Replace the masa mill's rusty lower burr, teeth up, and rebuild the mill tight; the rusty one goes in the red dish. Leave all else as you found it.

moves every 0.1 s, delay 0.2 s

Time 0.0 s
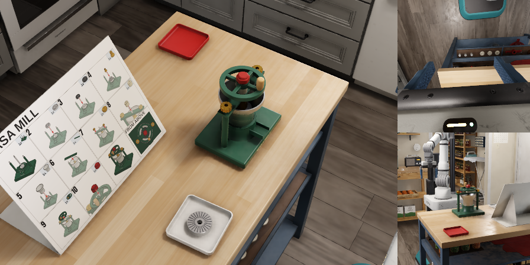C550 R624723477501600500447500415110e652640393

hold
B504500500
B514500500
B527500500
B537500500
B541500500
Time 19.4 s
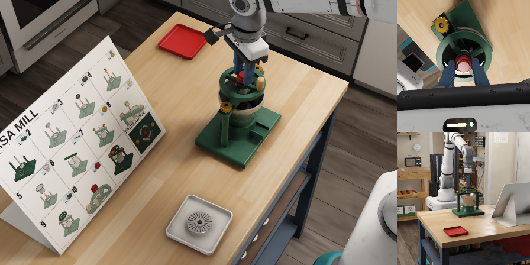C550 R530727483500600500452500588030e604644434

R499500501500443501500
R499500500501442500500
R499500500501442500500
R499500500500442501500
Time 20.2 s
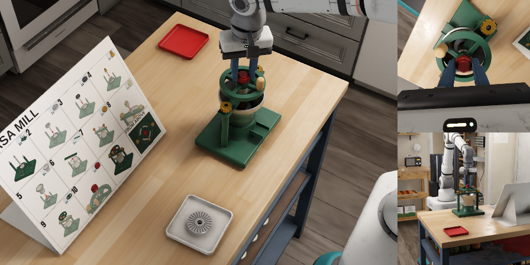C550 R530727483501600500403500474030e604644434

R499500500500443501500
R499500500500443501500
R499500500500442501500
R499500500500442501500
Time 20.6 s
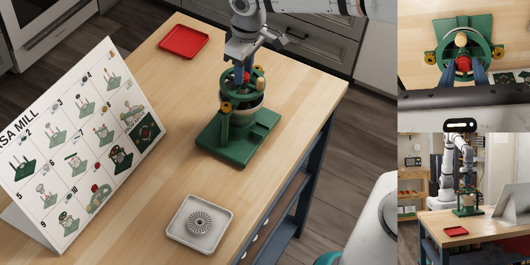C550 R530727483500600500453500412030e604644434

R499500500500443501500
R499500500500443501500
R499500500500443500500
R499500500501443500500
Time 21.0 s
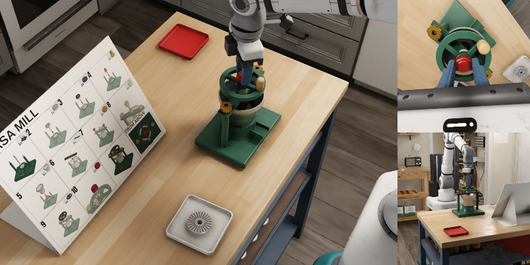C550 R530727483500600500533500405030e604644434

R499500500500443501500
R499500500500442501500
R499500500501442501500
R499500500501443501500
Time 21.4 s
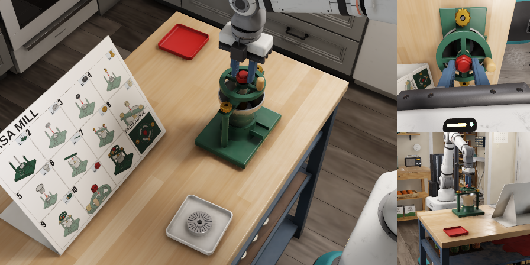C550 R530727483501600500591499459030e604644434

R499500500500443501500
R499500500500445501500
R499500500500459501500
R499500500500476501510
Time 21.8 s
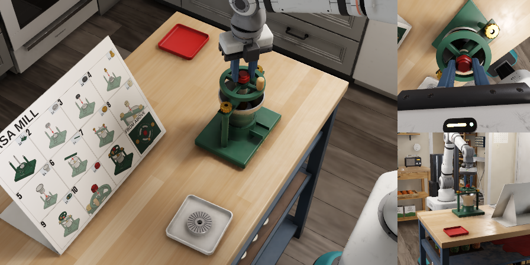C550 R530727483501600500592499539030e604644434

R499500500500490501509
hold
hold
R501500500500504500500
